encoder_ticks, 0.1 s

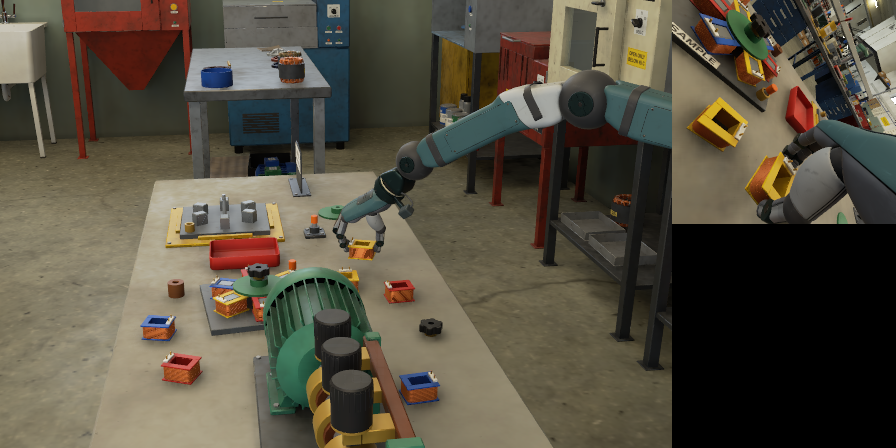R joints 79 71 50 19 -27, 204 -765 59, -25 -16 -96, 53 -85 0, 47, tips 15 15 124, 21 76 125, 4 77 125. Torso joints 635. Base. Camera 1413 316 681, -68 -65 -33, -69 72 -1
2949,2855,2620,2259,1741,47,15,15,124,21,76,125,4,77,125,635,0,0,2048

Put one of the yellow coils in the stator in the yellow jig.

2949,2797,2642,2296,1741,32,16,32,122,20,65,123,4,71,124,635,0,0,2048
